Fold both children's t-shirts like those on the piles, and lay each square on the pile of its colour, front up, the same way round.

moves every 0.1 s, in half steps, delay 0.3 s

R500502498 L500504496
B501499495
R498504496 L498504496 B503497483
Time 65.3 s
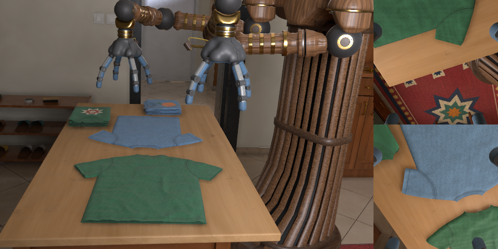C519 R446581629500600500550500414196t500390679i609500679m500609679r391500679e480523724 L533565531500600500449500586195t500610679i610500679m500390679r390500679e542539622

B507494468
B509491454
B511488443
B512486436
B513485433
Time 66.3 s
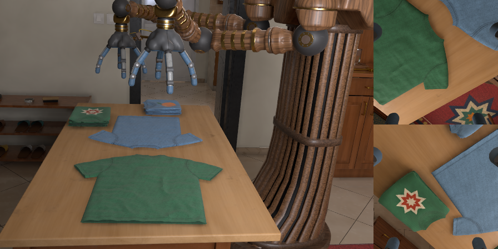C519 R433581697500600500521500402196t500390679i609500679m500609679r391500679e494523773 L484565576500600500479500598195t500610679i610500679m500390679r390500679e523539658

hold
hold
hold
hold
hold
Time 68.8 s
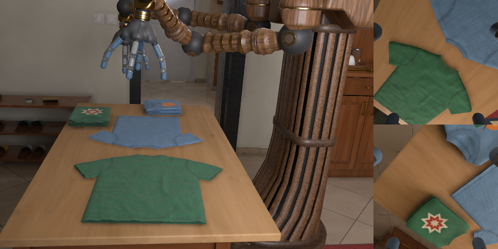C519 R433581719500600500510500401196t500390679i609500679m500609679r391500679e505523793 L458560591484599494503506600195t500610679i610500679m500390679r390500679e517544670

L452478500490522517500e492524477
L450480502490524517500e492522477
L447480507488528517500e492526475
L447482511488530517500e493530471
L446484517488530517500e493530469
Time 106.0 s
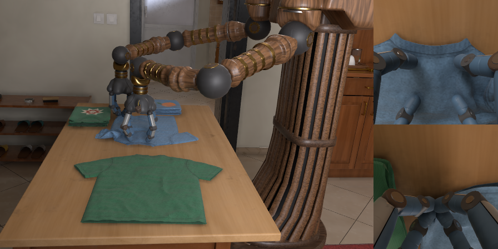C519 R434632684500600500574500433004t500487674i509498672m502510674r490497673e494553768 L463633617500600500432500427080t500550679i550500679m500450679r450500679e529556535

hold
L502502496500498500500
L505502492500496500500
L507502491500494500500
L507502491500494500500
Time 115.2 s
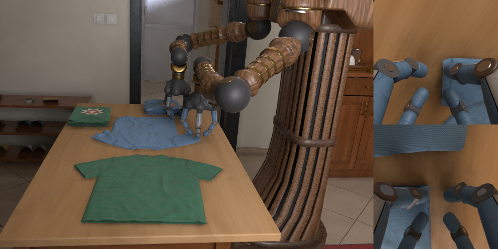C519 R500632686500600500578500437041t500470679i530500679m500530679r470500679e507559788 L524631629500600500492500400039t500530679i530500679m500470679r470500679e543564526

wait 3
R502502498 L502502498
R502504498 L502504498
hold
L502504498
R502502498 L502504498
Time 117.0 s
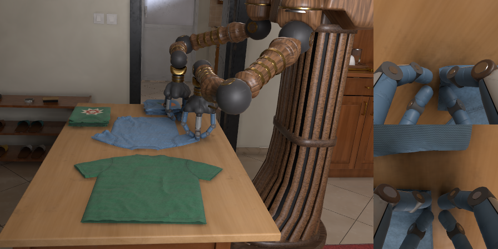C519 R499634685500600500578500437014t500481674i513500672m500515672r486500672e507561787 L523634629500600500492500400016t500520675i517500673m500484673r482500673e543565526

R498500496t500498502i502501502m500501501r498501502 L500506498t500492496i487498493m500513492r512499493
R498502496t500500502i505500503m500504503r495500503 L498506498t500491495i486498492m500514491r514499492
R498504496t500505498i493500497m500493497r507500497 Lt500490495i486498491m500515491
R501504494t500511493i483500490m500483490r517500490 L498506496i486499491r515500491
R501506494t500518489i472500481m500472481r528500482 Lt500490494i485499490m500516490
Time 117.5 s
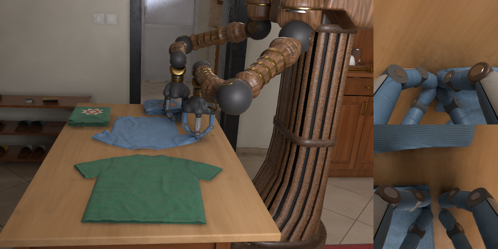C519 R499634684500600500578500437022t500478677i518500676m500519676r481500676e507561787 L523635628500600500492500400003t500514672i510502670m500491670r489501670e544565525

R498506496t500514492i479500486m500479486r521500487 L498506496t500490494r516500490
R498504496i482501488m500482488r517501489 L498508496i484499490m500517489
R502502498t500491506i511501507m500511507r489501507 L502502498
Rt500494506i509501507m500507507r491501507
Rm500506506 Lt500489494
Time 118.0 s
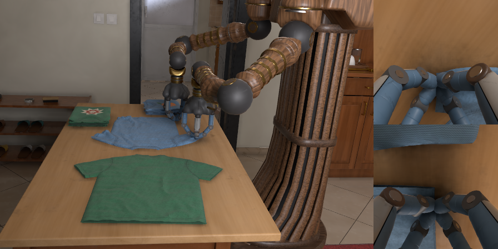C519 R498635683500600500578500437004t500487673i509499672m500510672r491499671e506561786 L522635628500600500492500400002t500512672i509501671m500490671r490500671e544565525

Rt500495503i501500501m500501501r497500502 Li484499489
Rt500506497i486500493m500487493r512500494 Lr517500489
Rt500513492i475500485m500477485r523500486 Lt500489493i483499489m500518488
R502502500t500511494i481500488m500482488r518500489 L502502498
R502492498t500502499i495501496m500495496r505501497 L502500498t500488493
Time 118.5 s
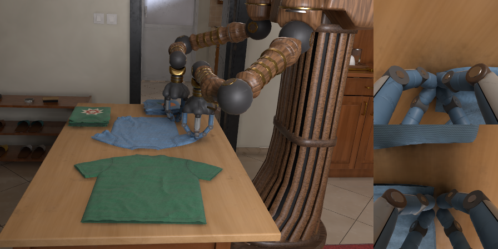C519 R498635683500600500578500437011t500485676i516500677m500515677r485500677e506561786 L522635628500600500492500400002t500512673i509501671m500490672r490500672e544565525

R502486498t500490503i511501503m500511503r489501503 L502496498
R502484498t500490504i512501504m500511504r488501504 L502492498
R504490498t500489504i513500504m500512504r486500504 L502492498i482499488m500519488r518500488
R506496499t500489501i514500502m500513502r486500502 L502492500
R508500497t500486500i516500501m500516501r484500501 L502490500t500487492m500519487
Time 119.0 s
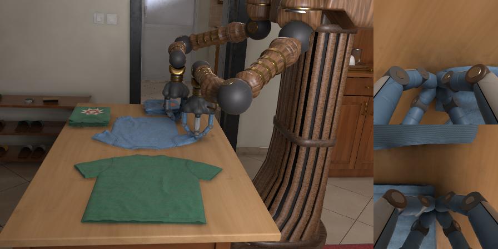C519 R498634683500600500578500437005t500487675i511499675m500511675r490499675e506560786 L522635628500600500492500400002t500512674i509501672m500490672r490500672e544565525

R510502497t500486500i516500500m500516500r484500500 L502490498
R510502497 L500490498m500519487
R510500497 L500492498i481499487r519500487
R510500497 L502494498
R508502499 L502494498
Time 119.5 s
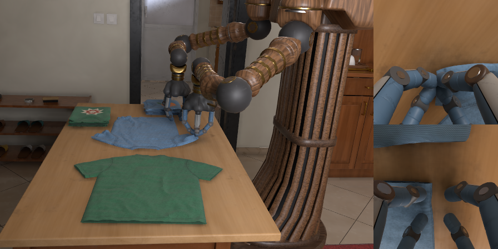C519 R500632683500600500578500437050t500465679i534500679m500534679r466500678e506560786 L522631628500600500492500400002t500512674i509501672m500491672r490500672e543564525

R506502499 L502496498
Lm500520486
hold
hold
hold
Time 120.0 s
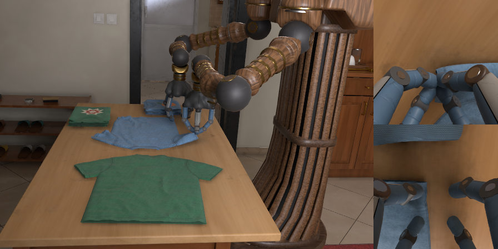C519 R501632683500600500578500437060t500461679i540500679m500540679r460500678e506560786 L522629628500600500492500400002t500512674i509501672m500491673r490500673e543563525

hold
hold
L500504498
hold
L502502500
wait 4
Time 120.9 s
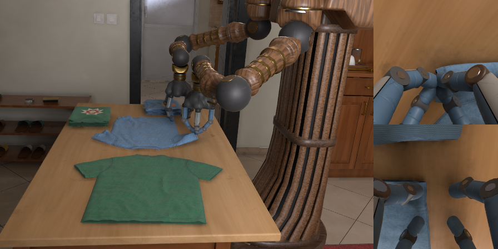C519 R501632683500600500578500437060t500461679i540500679m500540679r460500678e506560785 L522629628500600500492500400002t500512674i509501672m500491673r490500673e543563525

R502504498
R502506496
R502508496
R504508496
hold
R502502498
hold
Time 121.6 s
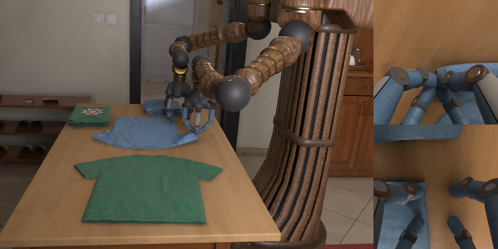C519 R502633682500600500578500437060t500461679i540500679m500540679r460500678e506561785 L522629628500600500492500400002t500512674i509501672m500491673r490500673e543563525

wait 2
R502502498
R502504498
R502506498
R502506498
R502508498
R502508498
Rt500499500r500500501
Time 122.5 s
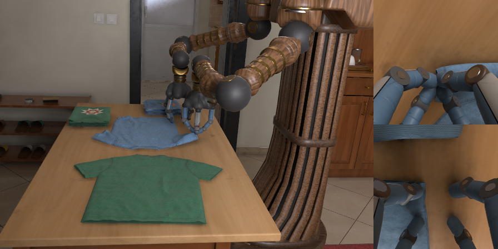C519 R502634682500600500578500437060t500461679i540500679m500540679r460500678e506562785 L522629628500600500492500400002t500512674i509501672m500491673r490500673e543563525

hold
Rt500501500i498500500m500498500r501500501
R500506498t500502500i495500499m500496499r503500499
R500506496t500509497i487500495m500487495r512500495
R500506496t500516494i477500490m500477490r523500490
R501506494t500520491i473500486m500472486r527500487
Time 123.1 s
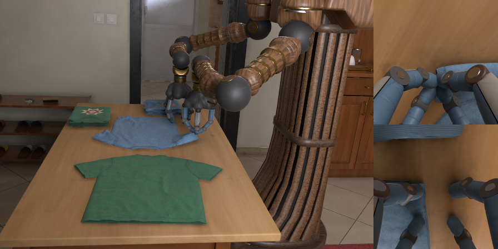C519 R502634682499600500578501437058t500461678i539500679m500539679r461500678e506562785 L522629628500600500492500400002t500512674i509501672m500491673r490500673e543563525

R499502494t500515493i479500490m500479490r521500490
R498502496t500508497i490500496m500490496r510500496
R498504496t500500502i500500503m500500503r500500503
R500506496t500485509i521501512m500520512r480501512
R500506496t500485509i520501511m500520511
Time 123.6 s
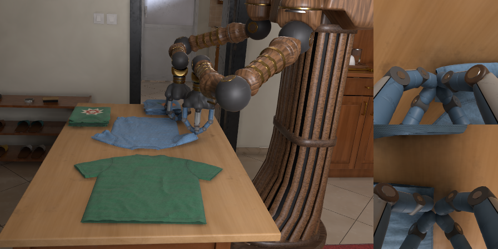C519 R501635681500600500578500437010t500482670i512500666m500512666r488500666e505562784 L522629628500600500492500400002t500512674i509501672m500491673r490500673e543563525

R498506496t500490506i514501508m500514508r486500508
R498508496t500494504i501500502m500502502r497501503
R498510496t500499501i493500498m500494498r505501499
R496510496t500506497i485500493m499485493r513501494 L500502498
R499508494t500510495i479500489m499479489r519501490
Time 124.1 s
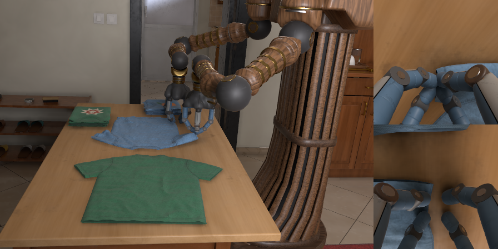C519 R500635680500600500578500437031t500476676i526500677m501526677r475499676e505562783 L523629628500600500492500400002t500512674i509501672m500491673r490500673e543563525

R501504494t500510495i482500490m500482490r518500490
R501502494t500509496i486500492m500486492r514500492
R498504496
R498506496t500507497i488502493m500487493r512502493
R501506494t500508496i487502492m500486492r513502492
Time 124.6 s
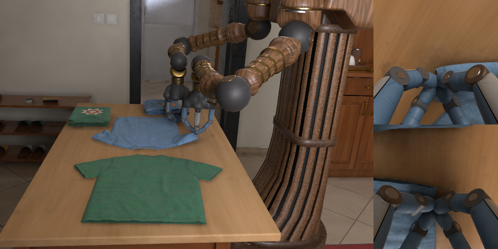C519 R499635680500600500578500437006t500485671i510498669m500510670r490498669e504563782 L522629628500600500492500400002t500512674i509501672m500491673r490500673e543563525

R501506494i486501492m500485491r514502492
R499506494t500508496i486501491r514501491
Rt500508496i485501491m500484490r515501491
R498506496
R499506494t500509495i485501490
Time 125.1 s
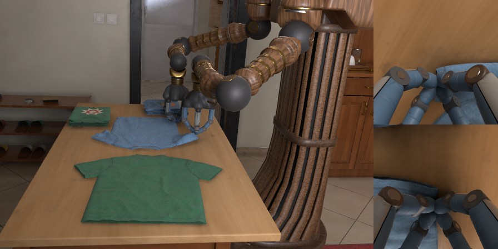C519 R499636679500600500578500437004t500487671i509499670m500510671r491499670e504563781 L522629628500600500492500400002t500512674i509501672m500491673r490500673e543563525

R499506494i484501489m500483489r516501489
R498506496
R498506496
R499506494
R499506494
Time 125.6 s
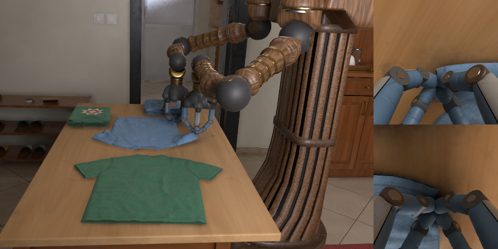C519 R498636678500600501578500437003t500487672i509499671m500510671r491499671e503563780 L522629628500600500492500400002t500512674i509501672m500491673r490500673e543563525

R499506494
R499506494
R498506496
hold
hold
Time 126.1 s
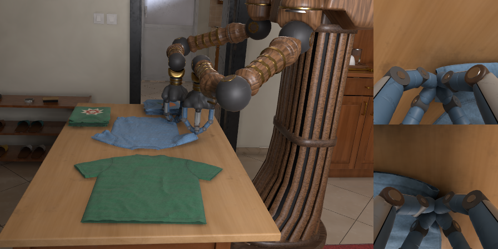C519 R497636677500600501578500437003t500487672i509499671m500510671r491499671e503563779 L522629628500600500492500400002t500512674i509501672m500491673r490500673e543563525

hold
hold
Rt500509495
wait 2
R500502496 L504502498
R502500496500500498500 L506502499500500498500
R502498498500500496500t500510494 L506502499500500496500
R502496498500500496500m500482488 L506502499500500496500
R504494500500500496500 L508502499500500496500
R506492501500500496500 L510502499500500496500
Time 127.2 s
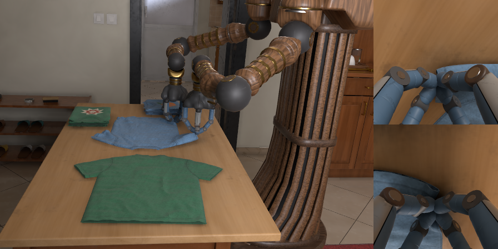C519 R497635676501600501578500437003t500487673i509499671m500510671r491498671e503563779 L523629628500600500492500400002t500512674i509501672m500491673r490500673e543563525

R506494499500500496500i483502489 L512502499500500496500
R508494499501500494500 L512502499501500494500
R508496499t500494506i509502508m500508507r492502508 L510502499
Ri508502508
Rt500496505i506501506m500505506r494501506
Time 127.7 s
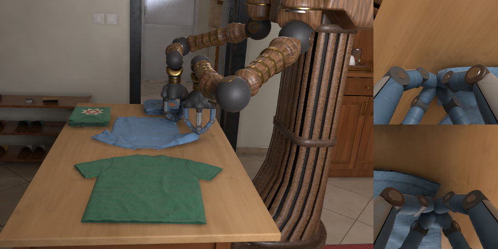C519 R498634676504600501577497437003t500487673i509498671m500509672r491498671e502562779 L524629628504600500492501400002t500512674i509501672m500491673r490500673e543563525

Rt500502501i499500502m500499502r501500502
Rt500505500i495500500m500496500r504500500
Rt500505500i495500500m500495500r505500500
Rt500505500i494500500m500495500r505500500
Rt500498500i504500500m500503500r496500500
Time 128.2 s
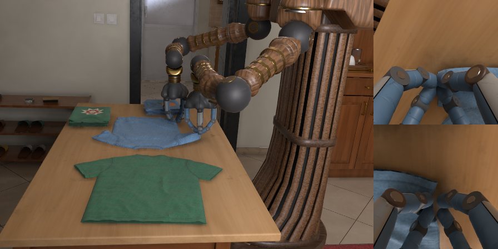C519 R499633677506600501577496437015t500482679i516500679m500516679r484500679e502562779 L526629628506600501492501400002t500512674i509501672m500491673r490500673e543563526

R502496498t500494500i508500499m500507499r492500499
R502492498t500500499i502500499m500501499r499500499
R502490498t500497500i505500500m500504500r495500500
R502490500m500503500
R504494500t500491500i509500500m500509500r491500500
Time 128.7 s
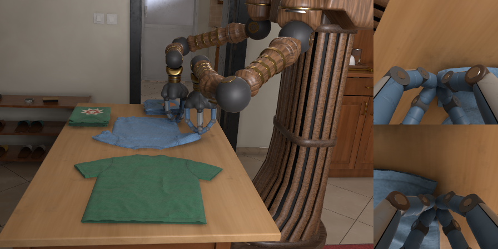C519 R499633676506600501577496437012t500484679i514500679m500515679r485500679e502562779 L526629628506600501492501400002t500512674i509501672m500491673r490500673e543563526

R508498503t500487500i513500500m500513500r487500500
R510500503500500498500t500484500i517500500m500517500r484500500
R512498505t500487500i514500500m500514500r486500500
R512498505t500493500
R512498505500502498500
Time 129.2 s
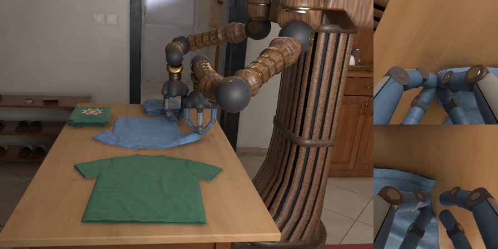C519 R499630677506600501577496437029t500475679i524500679m500524678r476500678e502561779 L526629628506600501492501400002t500512674i509501672m500491673r490500673e543563526

R510500505
R508500503
R506500501
hold
hold
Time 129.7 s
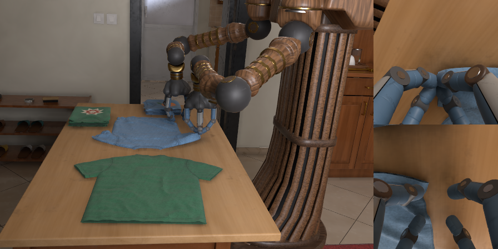C519 R502630679508600500577494436055t500463679i537500679m500537678r463500678e503562781 L526629628506600501492501400002t500512674i509501672m500491673r490500673e543563526

R500506498
R498510496
R499512492
R499512492
R499512494
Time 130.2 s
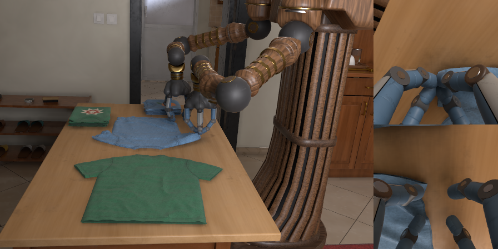C519 R502630679508600501577494436055t500463679i537500679m500537678r463500678e504562781 L526629628506600501492501400002t500512674i509501672m500491673r490500673e543563526

R499510494
hold
hold
hold
R502502498
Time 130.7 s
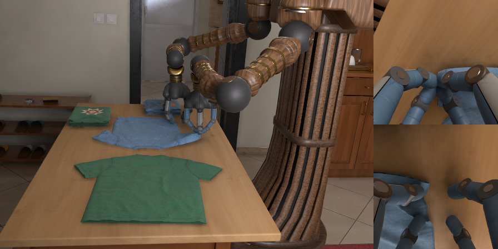C519 R501633677508600501577494436055t500463679i537500679m500537678r463500678e503563780 L526629628506600501492501400002t500512674i509501672m500491673r490500673e543563526

R502506498
R502508498
R502508498
Rr500500501
R504508498
hold
Rt500499501r499500502
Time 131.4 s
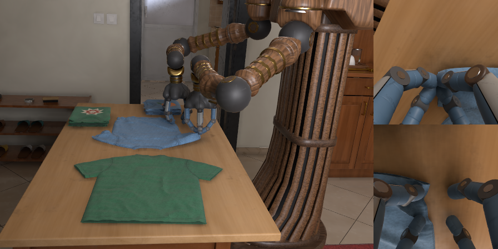C519 R501633677508600501577494436054t500464678i537500679m500537678r463500678e503564780 L526629628506600501492501400002t500512674i509501672m500491673r490500673e543563526

Rr498500502
R502506498t500498501
Rt500501500i498500500m500498500r502500500
R502508500t500506498i491500497m500492497r508500497
R500508500t500512495i483500493m500484493r516500493
R500506500t500517493i476500489m500477489r523500489
R500504500t500516492i477500488m500477489r523500488
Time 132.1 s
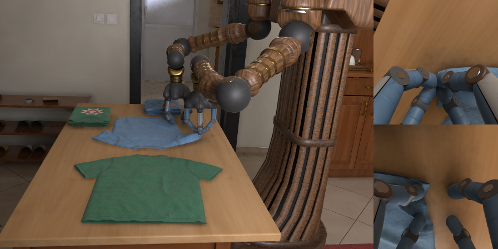C519 R501633677508600500577494436054t500463679i537500679m500537678r464500679e503564780 L526629628506600501492501400002t500512674i509501672m500491673r490500673e543563526

R500502500t500510496i486500493m500486494r514500493
R500504500i495500499m500494499r506500499
R498506500t500499502i501501503m500500502r499501503
R498506500t500499502m500500502
R500506500t500499502i502501502m500501502r498501502
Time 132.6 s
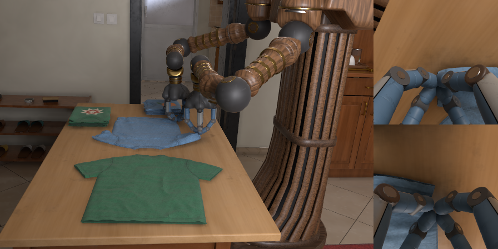C519 R501634678508600501577494436009t500484670i510499667m500512667r490499667e504564780 L526629628506600501492501400002t500512674i509501672m500491673r490500673e543563526

R500506500t500500502i501500502r499501502
R498506500t500499502i502500502m500501501r499501502
R498508500t500502500i496500499m500495498r505500498
R498508500t500501501i496500499m500496499r504500499
Rt500502500i493500497m500493497r507500497
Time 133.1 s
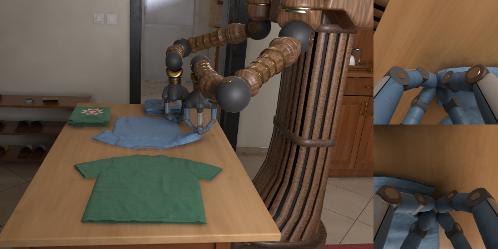C519 R500635678508600501577494436010t500484672i513500671m500514671r488500671e504564780 L526629628506600501492501400002t500512674i509501672m500491673r490500673e543563526

R500508500
R498508500t500504499i491500495m500490495r510499495
R498506500m500491495r509499495
R498506500t500507496i486500491m500485490r515499490
R498508500t500508496i485500491m500484490r516499490
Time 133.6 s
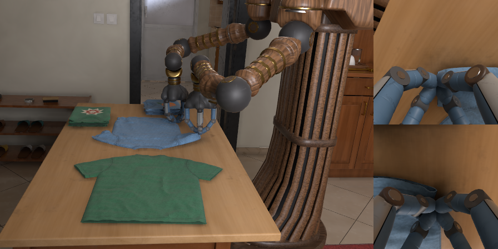C519 R499636678508600501577494436005t500487671i511500671m500512671r489501671e504564780 L526629628506600501492501400002t500512674i509501672m500491673r490500673e543563526

R498508500t500509496i484500490m500483490r517499489
R498506502
Rt500509495i484500489m500482488r518498488
R498508500i483500489m500481488
R498508500t500509495
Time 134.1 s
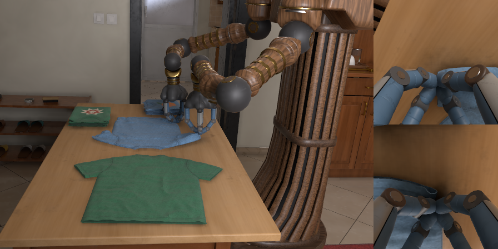C519 R499636678508600501577494436003t500489671i510500671m500512672r490502672e504564780 L526629628506600501492501400002t500512674i509501672m500491673r490500673e543563526

R498506502
R498506502r519498487
R498508502t500510494
R498508500i482499488
R498506500
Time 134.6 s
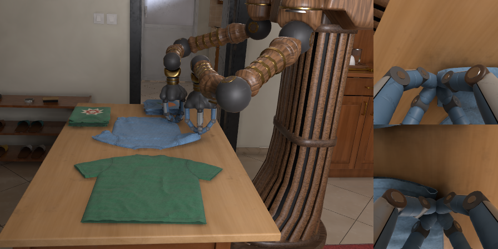C519 R498636679508600501577494436002t500490672i509501672m500512673r490502672e504564781 L526629628506600501492501400002t500512674i509501672m500491673r490500673e543563526

R498506500
Rm500480487
hold
hold
hold
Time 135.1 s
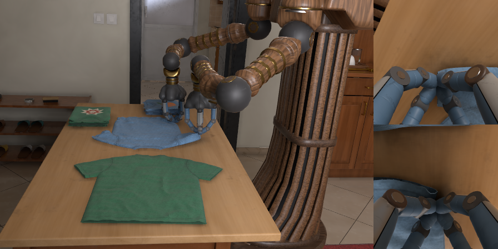C519 R497636679508600501577494436002t500490672i509501672m500512673r490502672e504564781 L526629628506600501492501400002t500512674i509501672m500491673r490500673e543563526

hold
R500504500
R500502500
R502500500 L502502498500500498500
R502496500r519499487
R502494498 L502502498500500498500
R504494498t500511493
R504494498 L504502498500500498500
R504492498r519500487 L506502499
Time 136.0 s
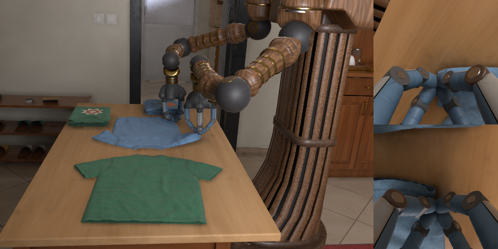C519 R497635679508600501577494436002t500489673i510500672m501511672r491500672e504564781 L526629628508600501492501400002t500512674i509501672m500491673r490500673e543563526

R504494498 L506502499500500498500
R506494499t500512493m499481487 L506502499500500496500
R508496499502500498500 L506502499
R508496499i481501487 L506502499500500498500
R508498499500500500500t500495505i506500506m499506506r494500506 L506502497
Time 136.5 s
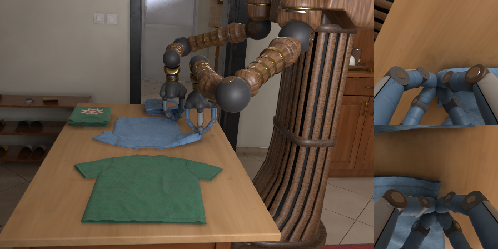C519 R497633679508600501577494436002t500489673i510499672m501511673r491500672e504563781 L527629628510600501492501400002t500512674i509501672m500491673r490500672e543564526

hold
Rt500497504i504500505m499504505r496500505
Rt500502501i499500502m500499502r501500502
Rt500504501i496500501m500496501r504500501
Rt500505500i495500500m500495500r505500500
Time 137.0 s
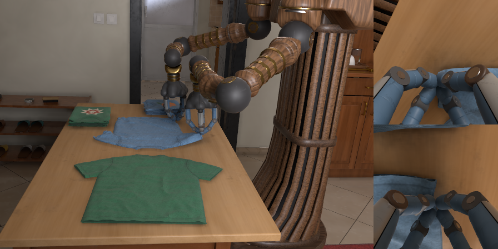C519 R499632679509600501577494436011t500485678i514500678m500516678r486500678e504562781 L528629628511599501492502400002t500512674i509501672m500491673r490500672e543564526

Rt500505500i494500500m500494500r506500500
R502500498t500497499i503500499m500502499r497500499
R502496500500502502500t500494499i506500498m500505498r494500498
R500494502502504502500t500500499i500500499m500499499r499500499
R498492504502506502500t500497500i504500500m500504500r495500500
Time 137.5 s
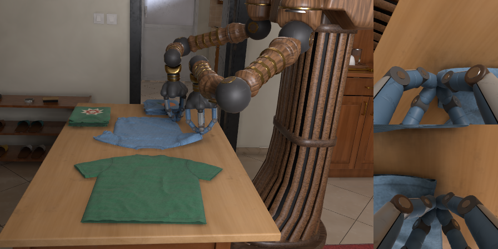C519 R499632679509600501577494436006t500488680i512500681m500513681r488500681e504562781 L528629628511599501492502400002t500512674i509501672m500491673r490500672e543564526

R497492508502506504500t500497500i504500500m500504500r496500500
R495492514502506504500t500490500i510500500m500510500r490500500
R492494517504506504500t500486500i514500500m500514500r486500500
R488496521504508504500t500488500i512500500m500512500r488500500
R488498525502508504500i508500500r492500500
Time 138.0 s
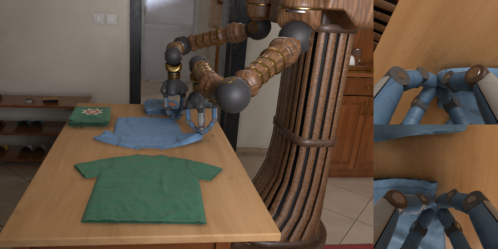C519 R498630681506600502574496433016t500482679i517500678m500518679r483500679e504561782 L528629628511599501492502400002t500512674i509501672m500491673r490500672e543564526

R488500525501508506500
R490504525503508506500
R490508523504508504500
R490510517504506504500
R493514513502504504500
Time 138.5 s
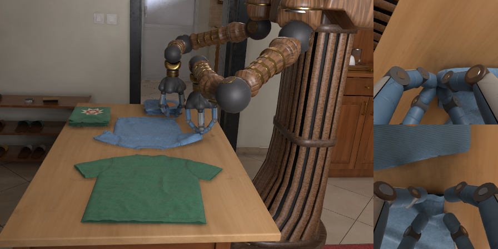C519 R494629688502600503569501427043t500469679i531500679m500531679r469500679e506560787 L528629628511599501492502400002t500512674i509501672m500491673r490500672e543564526

R495514510502504502500
R500514504
R502512500
R502508500
hold
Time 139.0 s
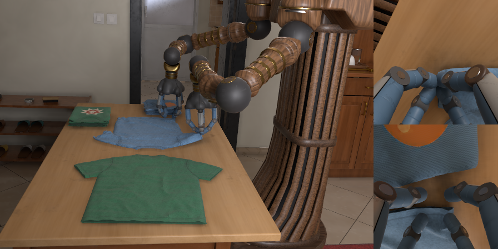C519 R491632693500600505565504424043t500469679i531500679m500531679r469500679e509560790 L528629628511599501492502400002t500512674i509501672m500491673r490500672e543564526

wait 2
R500502498
R500504498
R502506498
R502506498
R502506500
